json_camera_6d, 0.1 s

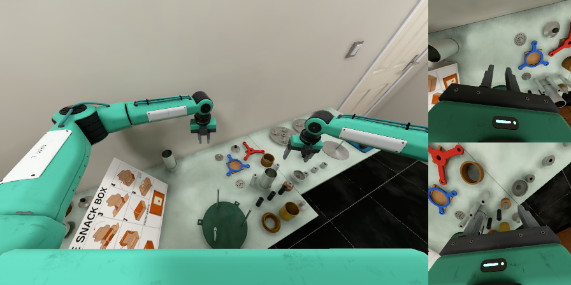R 378 72 663, 1 69 73, 98 14 -14, 81. L -48 -9 701, 0 69 73, 100 -4 5, 27. Base. Head 0 47. Camera 724, 0 -68 -73
{"right": {"position": [0.378, 0.072, 0.663], "rotation": [0.191, -0.714, 0.673, 0.982, 0.136, -0.135], "gripper": 0.081}, "left": {"position": [-0.048, -0.009, 0.701], "rotation": [-0.063, -0.725, 0.686, 0.998, -0.044, 0.046], "gripper": 0.027}, "base": [0.000, 0.000, 0.000], "head": [-0.001, 0.819]}

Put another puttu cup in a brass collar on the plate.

{"right": {"position": [0.409, 0.092, 0.682], "rotation": [0.191, -0.715, 0.672, 0.982, 0.135, -0.136], "gripper": 0.081}, "left": {"position": [-0.017, -0.001, 0.741], "rotation": [-0.064, -0.729, 0.681, 0.998, -0.046, 0.044], "gripper": 0.027}, "base": [0.000, 0.000, 0.000], "head": [-0.001, 0.819]}
